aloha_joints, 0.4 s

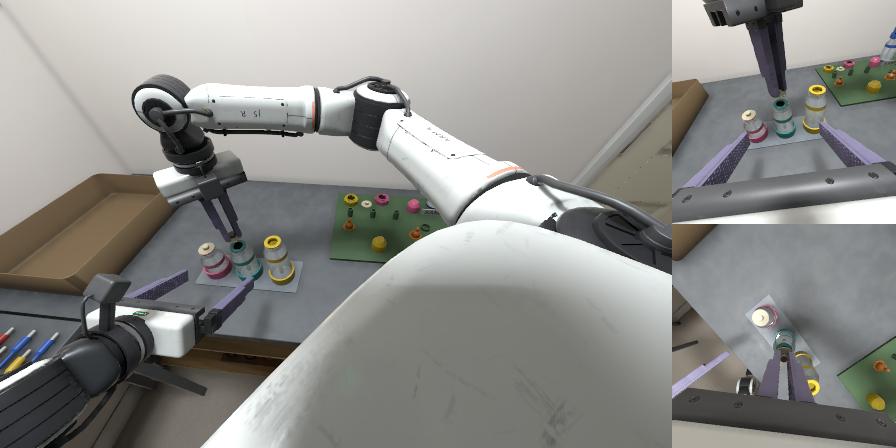R joints 92 29 -85 84 -89 96 -117, 520 -145 165, 0 0 -100, -15 -99 0, 13. L joints 79 35 -99 122 -151 42 -121, 458 -65 133, 48 -66 -57, -81 -59 0, 128. Torso joints 377. Base. Head -47 45. Camera 125 -59 528, 48 -51 -71, -73 -68 0
[1.377, 0.609, -1.726, 2.136, -2.632, 0.740, -2.118, 1.00, 1.603, 0.513, -1.484, 1.458, -1.552, 1.678, -2.041, 0.10, 0.377, 0.000, 0.000, 0.000, -0.822, 0.793]

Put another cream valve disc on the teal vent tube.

[1.377, 0.609, -1.726, 2.136, -2.632, 0.739, -2.119, 1.00, 1.596, 0.516, -1.487, 1.464, -1.559, 1.667, -2.040, 0.08, 0.377, 0.000, 0.000, 0.000, -0.820, 0.793]
